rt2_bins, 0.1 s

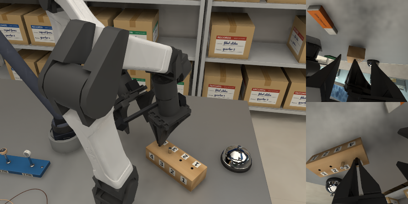R 232 -176 62, 18 3 -98, -18 98 -1, 8. L 198 -89 68, 23 -66 -71, 94 33 0, 75. Camera 1 -637 544, 34 75 -56, 91 -42 0

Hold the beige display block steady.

0 128 128 132 128 128 128 255 128 128 128 128 128 128 0
